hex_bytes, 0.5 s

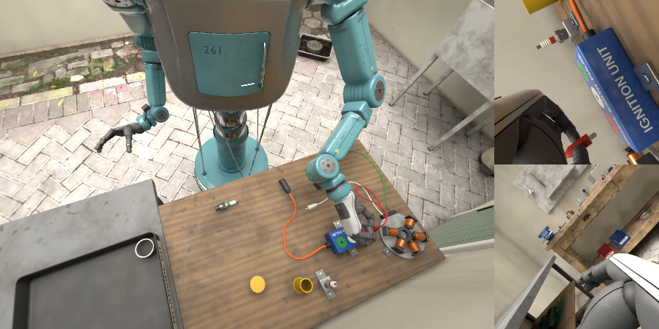R -453 716 437, -9 -1 -100, -99 7 9, 96, tips 15 -12 123, 21 106 124, 4 106 125. L 373 593 126, 92 31 -23, 24 0 97, 1, tips 19 -35 106, 18 -57 108, 6 -45 62. Base. Camera 1460, 4 88 47, 100 -5 0

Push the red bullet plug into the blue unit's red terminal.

8008008008008008000008008008008008008008008008008C47E98317F07A68C8FFF800800800800800800800800800800800800
